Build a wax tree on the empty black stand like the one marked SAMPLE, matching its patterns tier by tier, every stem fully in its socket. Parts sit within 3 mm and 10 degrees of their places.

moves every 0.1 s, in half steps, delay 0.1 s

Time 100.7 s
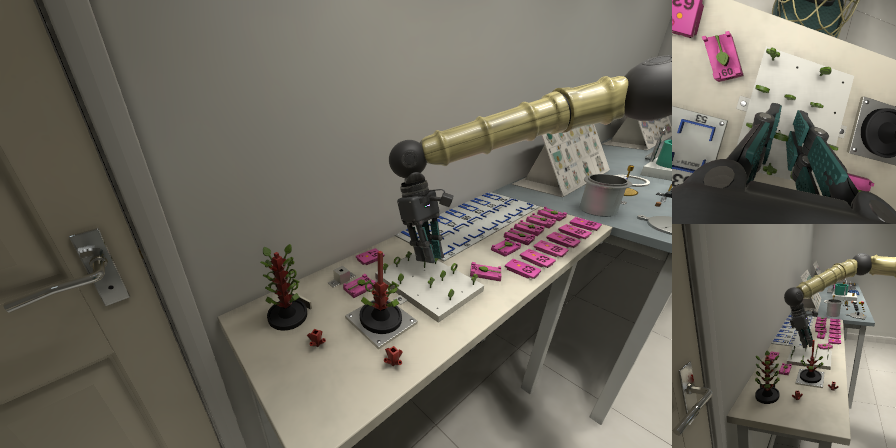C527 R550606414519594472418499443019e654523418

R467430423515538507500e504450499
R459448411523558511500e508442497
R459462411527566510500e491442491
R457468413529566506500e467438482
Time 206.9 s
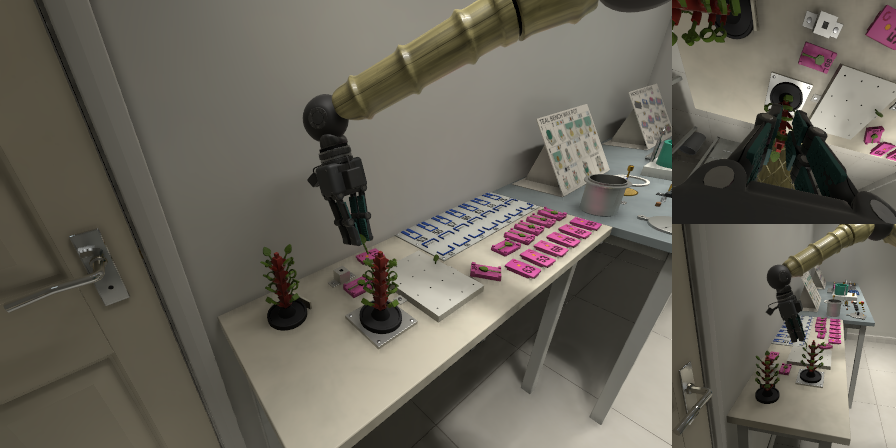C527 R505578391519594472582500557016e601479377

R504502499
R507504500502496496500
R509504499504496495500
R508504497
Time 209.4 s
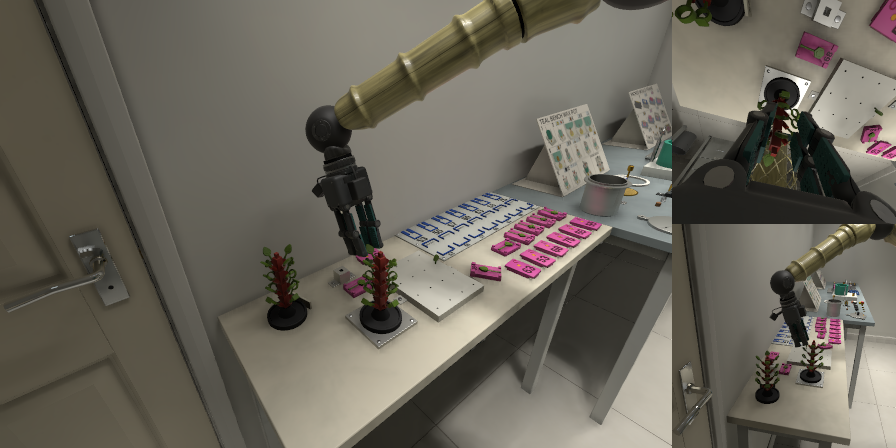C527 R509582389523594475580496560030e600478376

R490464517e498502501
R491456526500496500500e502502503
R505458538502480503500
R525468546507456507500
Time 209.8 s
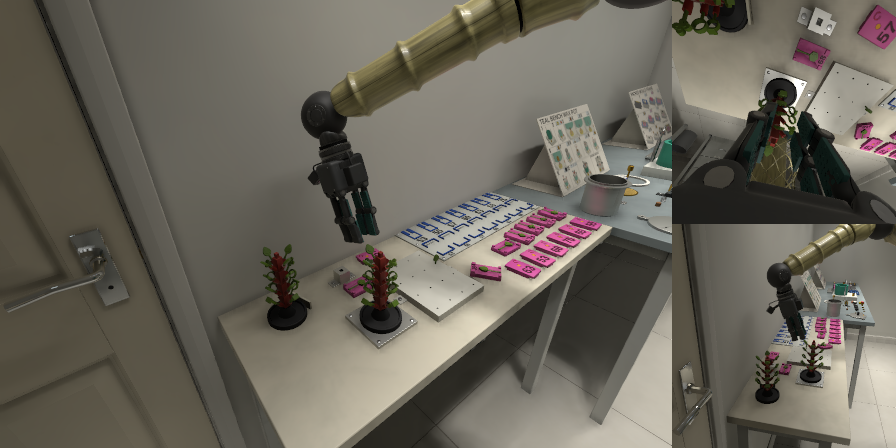C527 R507575393523594475579496561030e601478376

R544482547509432513500
R555496546510410517500e561450527
R558508542507400520500e579456542
R558516537504398522500e592466552
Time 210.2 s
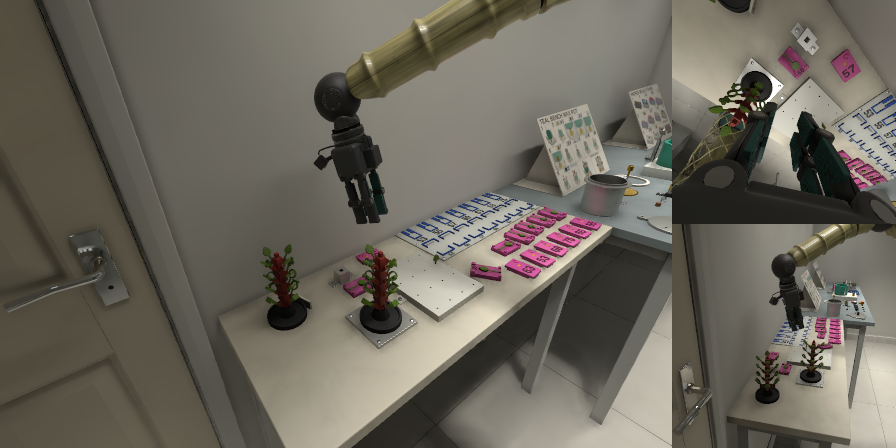C527 R517572404521598496532497595030e614467382

R558522532499398523500e601482563
R559524527494396522500e611504573
R556528524488398521500e613528579
R554532520486404518500e606548576
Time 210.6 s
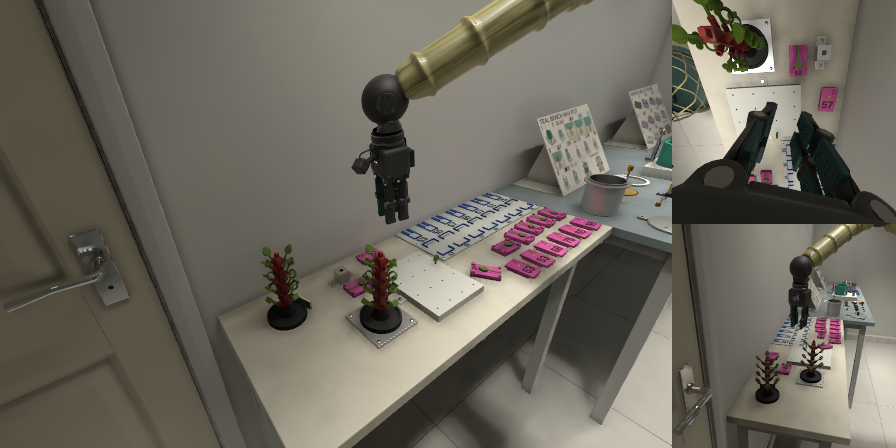C527 R528576410505600504465498594030e631466393

R553532519483408514500e596564572
R550532515481410511500e583576564
R549534517481410508500e567578553
R548536515479412505500e545580542
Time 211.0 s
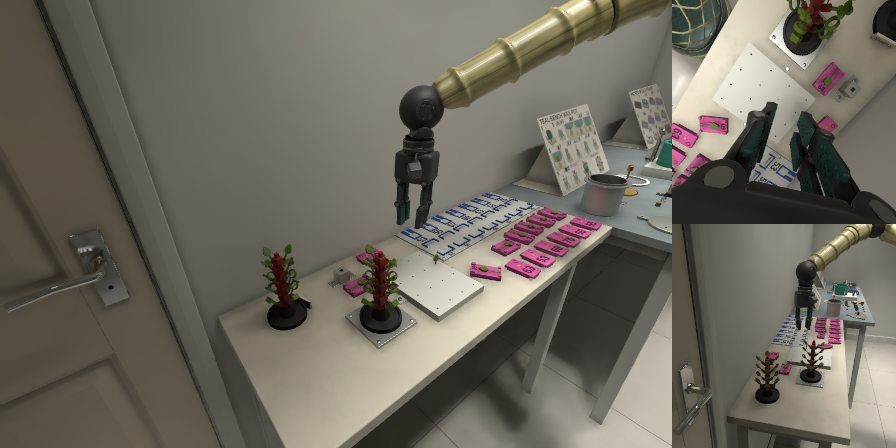C527 R540583414494599492412499548030e653478408

R545536512478412501500e528578532
R545540512479410498500e508570521
R548546515481410494500e489562513
R542552514484424492500e480554507
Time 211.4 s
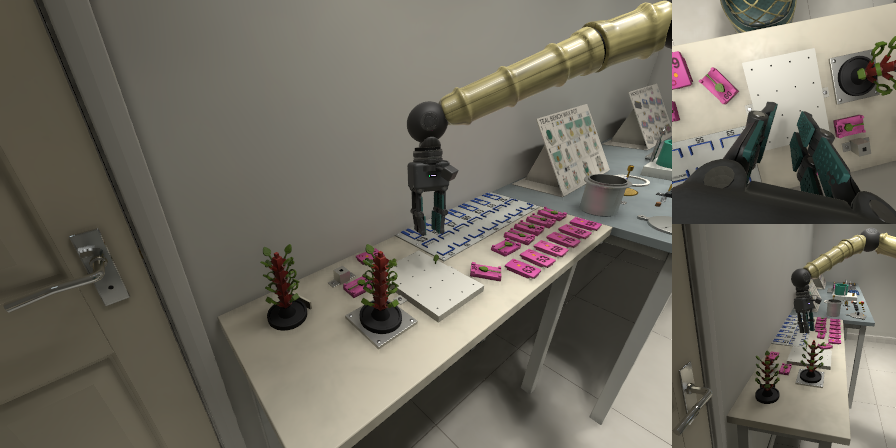C527 R551591418504597475402499481030e660495415

R531556509488450494500e484544504
R519550506495474496500e485534503
R510540503499490498500
R502528499
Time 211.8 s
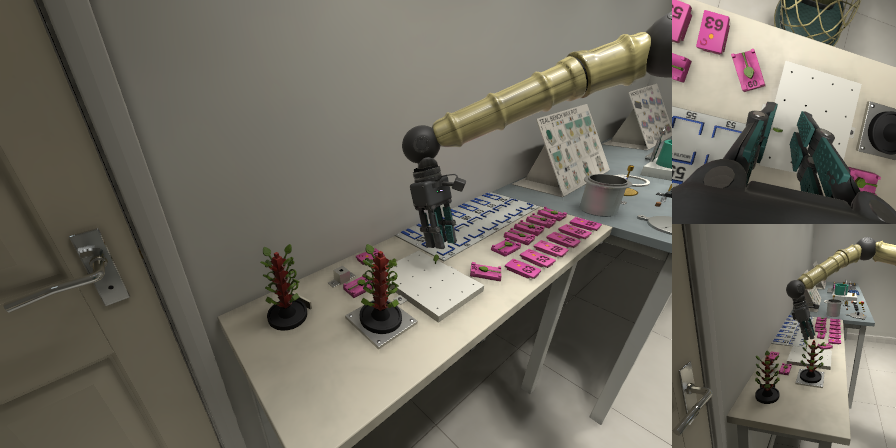C527 R558602420519594471417499444030e657505417

R499514498
R499506498
hold
hold
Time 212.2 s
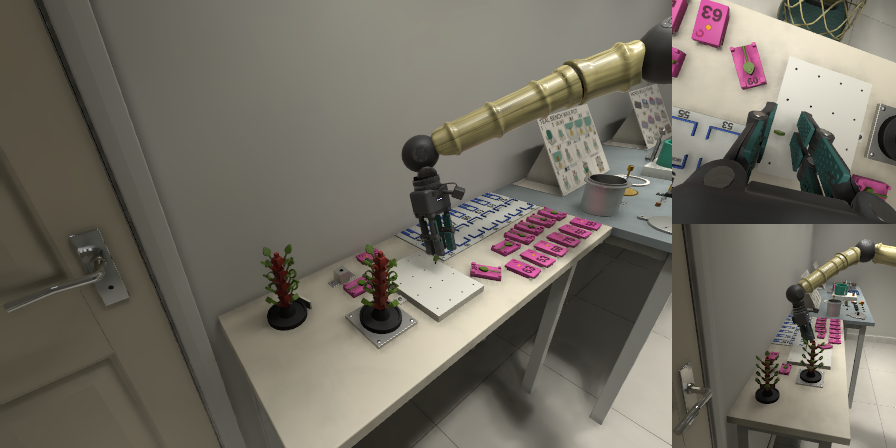C527 R558607420519594471418499443030e656507417

hold
hold
R500508500
R500518500
R500524500
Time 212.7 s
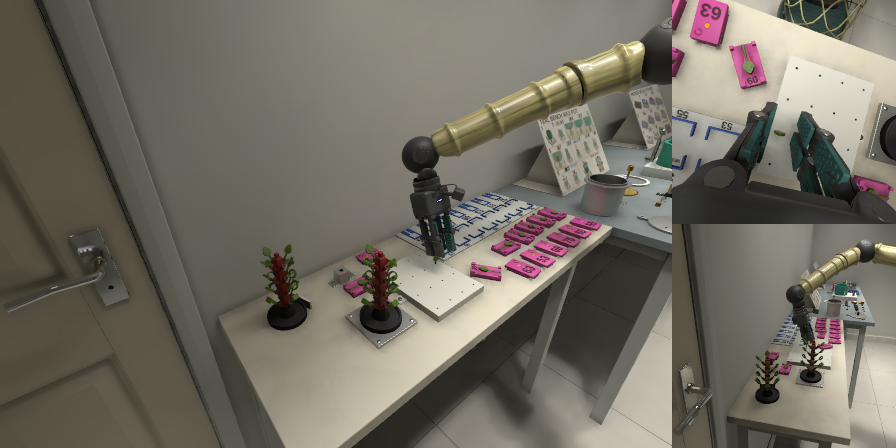C527 R558608420519594472418499443030e656507417

R498524501
R500518500
R500510500
R500506500
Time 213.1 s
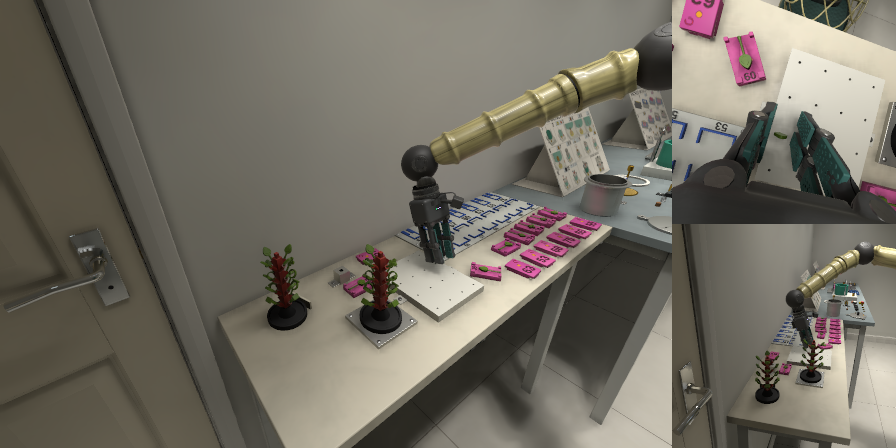C527 R558613421519594472418499443030e654510417

hold
hold
R499500498502500499470
hold
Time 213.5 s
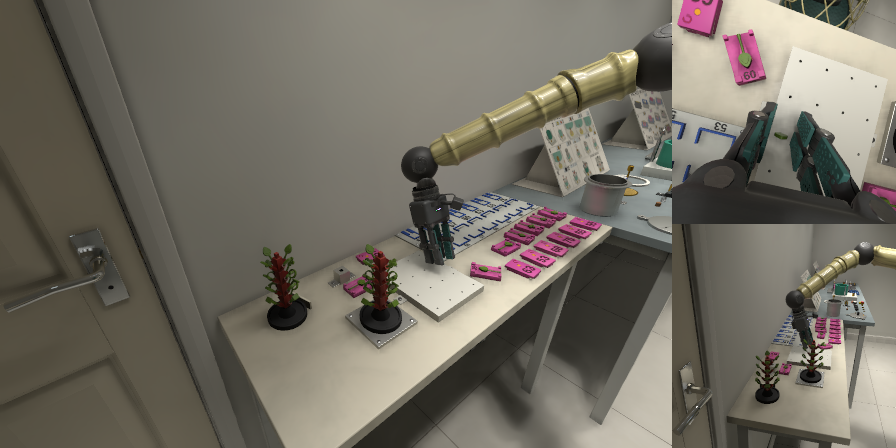C527 R558613421519594472418500443029e654510417

hold
hold
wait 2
R500496500
R500494500
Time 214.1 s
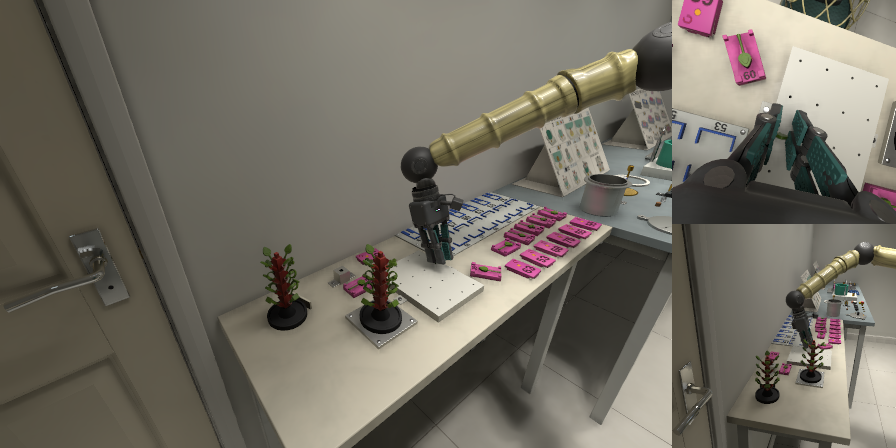C527 R558613421520594472418500443016e654510417

R502488499
R500482500
R500474500
R499468498e508492501
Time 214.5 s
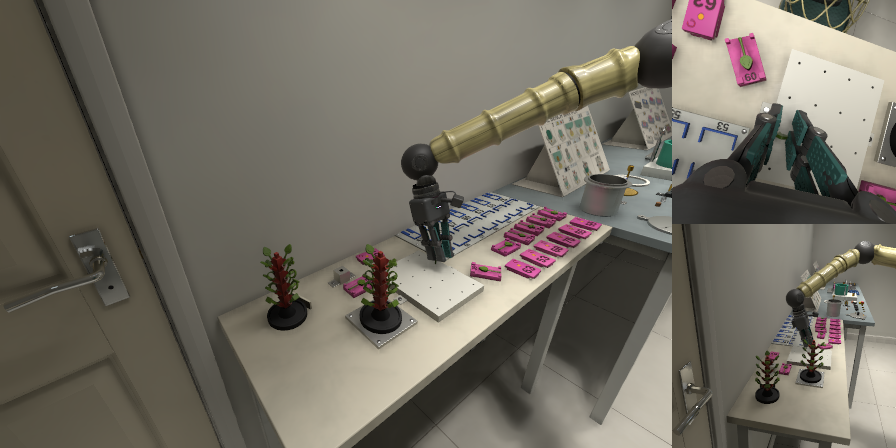C527 R558610421519594472418500443016e655508417

R499462498e510486500
R499462498500508500500e512478499
R494462495504534502500e526472501
R490462493508564504500e540466504
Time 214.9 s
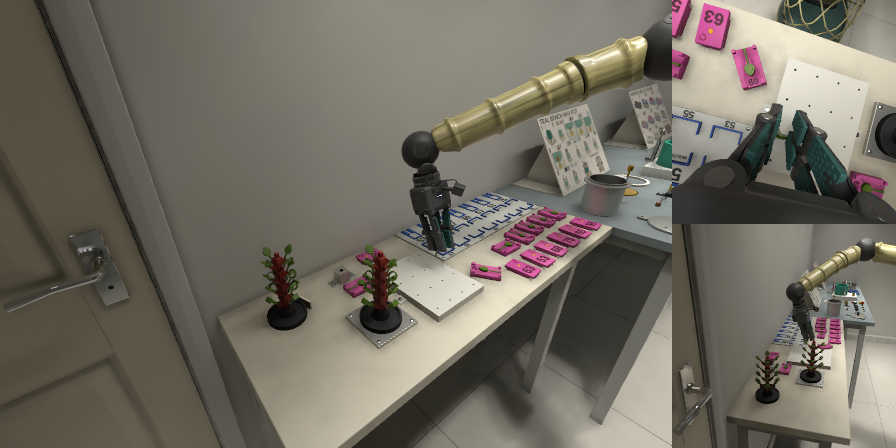C527 R558602420518594472414500448016e658503417

R489466491511582505500e543458501
R487468489514592502500e542448497
R485470489514592500500e527442490
R485470489513588498500e511436485
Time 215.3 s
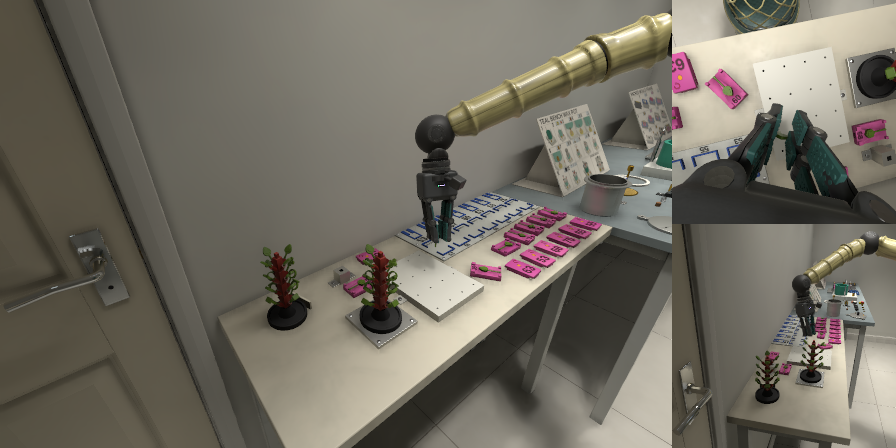C527 R555596419501597474400501500016e665496417

R483472487512588496500e496430478
R483472487513590493500e481422470
R483474487513590491500e466422463
R482474486509590489500
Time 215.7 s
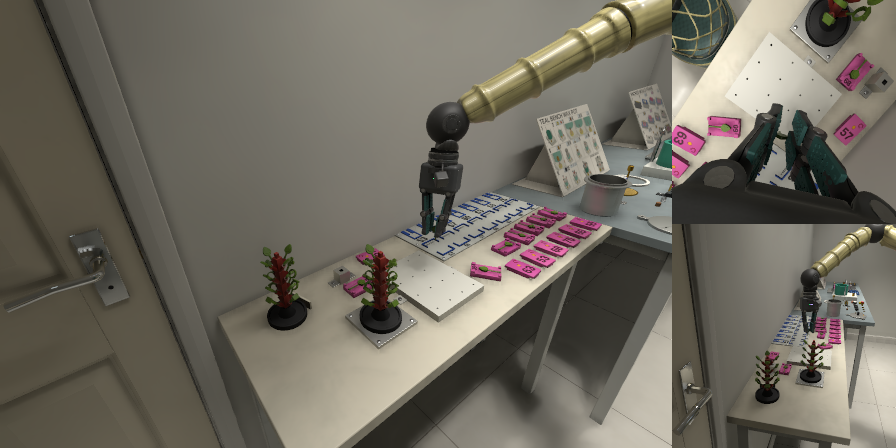C527 R552589416490599489428500569016e662476410

R483474483506590488500
R483474483507596485500e432428443
R482474481504602485500e427438439
R478474479501604484500e427448439
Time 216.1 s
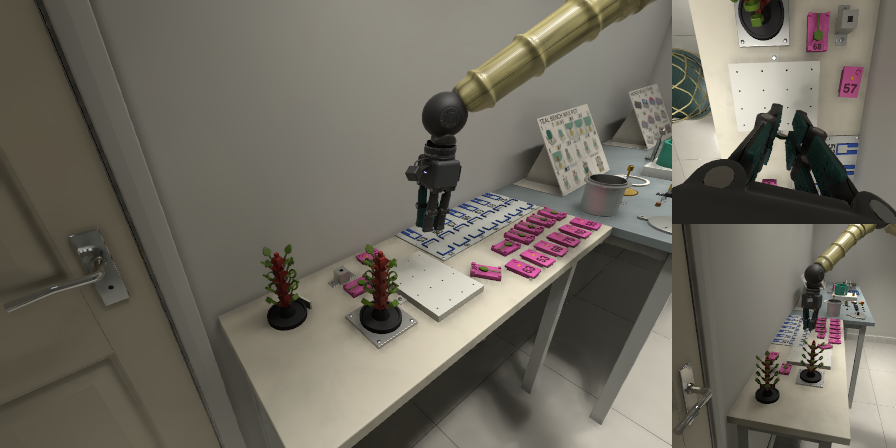C527 R548585413495600498482501598016e652464401

R478474479497604482500e430462444
R478476479494604485500e442472453
R478478476491604487500e455480461
R479480474489604491500e464484467
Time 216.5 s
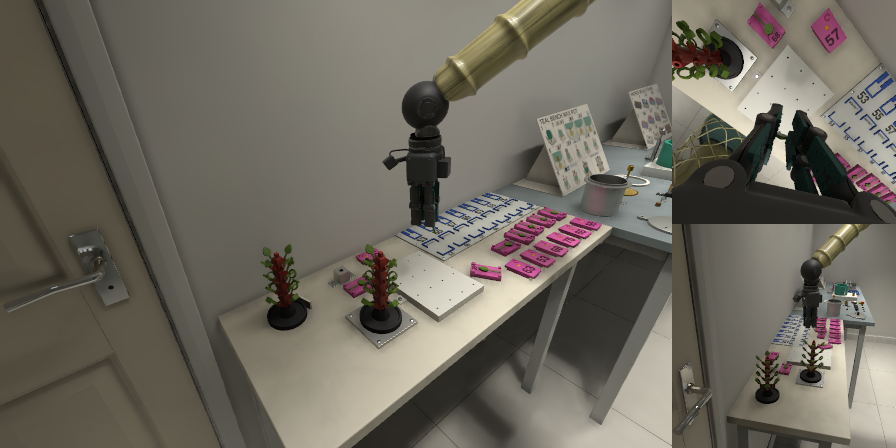C527 R544579408505600496558500582016e637455389

R477480475487604492500e476486473
R476482473487602495500e485486479
R473486473484604499500
R475490471484606502500
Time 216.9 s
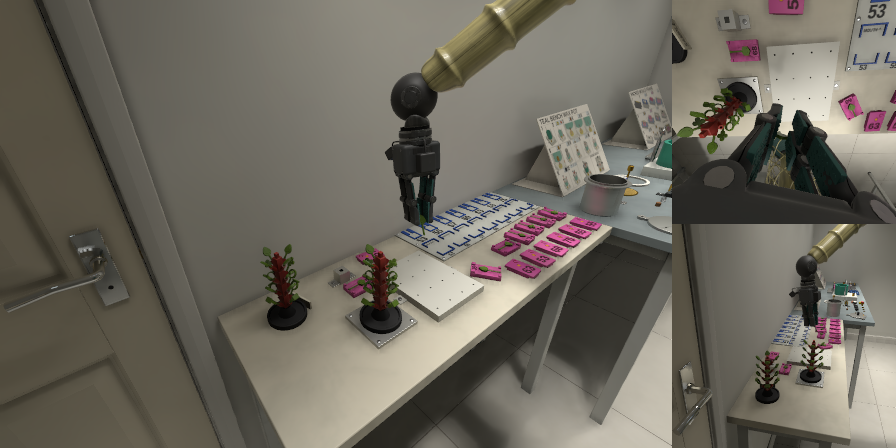C527 R538575403503598482599500516016e631451382

R475492471486604505500
R473498470489598508500e506466474
R475504469490592510500
R480512472491566509500
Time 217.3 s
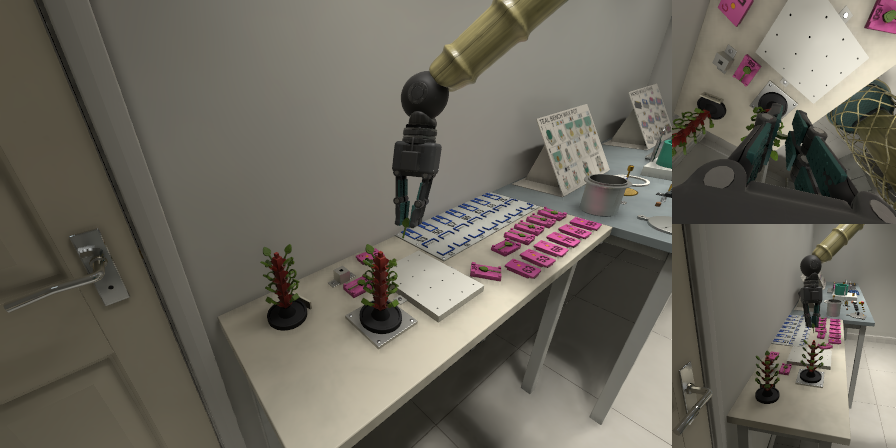C527 R532573396483596477581500441016e630445376

R484516474496536505500
R488518479
R492516486500502500500
R497512490
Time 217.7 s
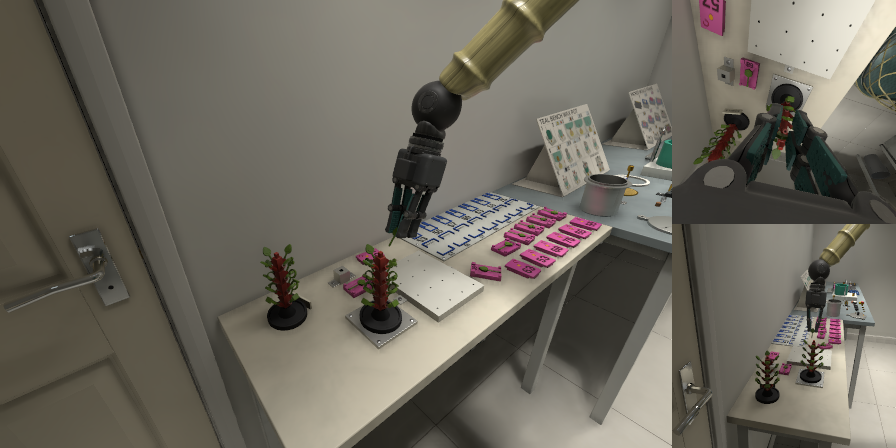C527 R528576391472594481557500418016e628442372

hold
R499502498
R499500498
hold
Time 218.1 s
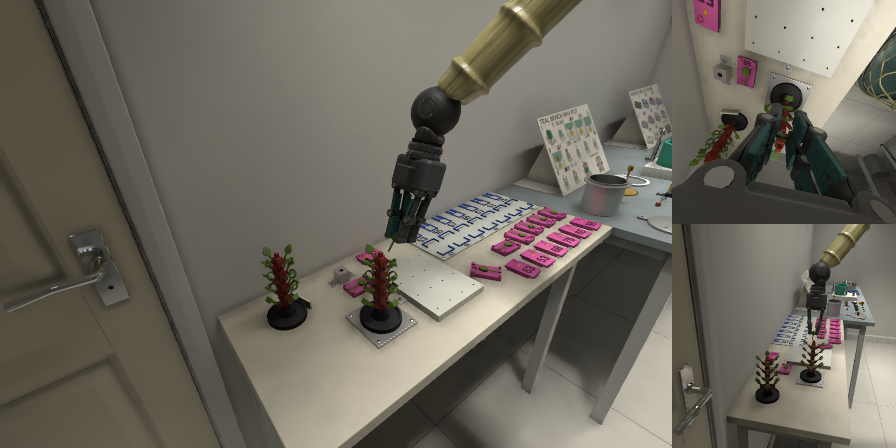C527 R528578390472594480557500418016e627443372

hold
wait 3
R500500497
R501502494
R500502490499500498500
